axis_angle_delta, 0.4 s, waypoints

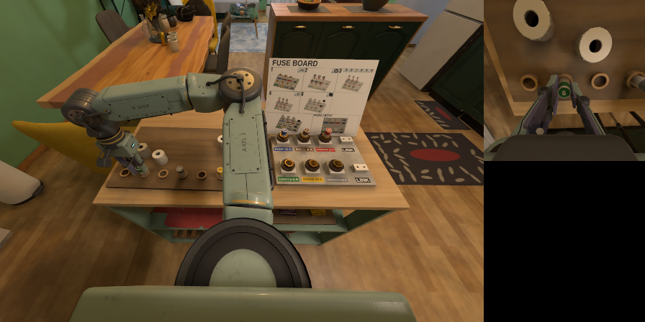R 552 369 58, 0 0 -100, -6 -100 0, 20. Base. Head 1 53. Camera 230 1 537, 60 1 -80, 1 -100 0

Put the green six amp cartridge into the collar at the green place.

position: 0.1 -1.1 4.7; gripper: 1.5
base: 0.0 0.0 0.0
